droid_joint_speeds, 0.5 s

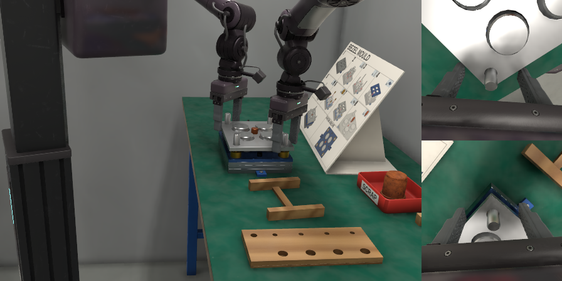R joints 88 16 -114 88 -67 -1 45, 463 -54 72, -2 -1 -100, -89 -45 2, 75. L joints 83 36 -110 107 -69 -12 96, 402 138 71, -1 1 -100, -89 -45 0, 75. Torso joints 776. Base. Camera -192 -938 488, 42 83 -36, 90 -44 4

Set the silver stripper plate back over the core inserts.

[-0.05, -0.03, -0.03, -0.07, 0.04, -0.01, -0.04, 0.37, -0.05, -0.02, -0.02, -0.07, 0.05, -0.02, -0.05, 0.37, -0.001, 0.000, 0.000, 0.000]
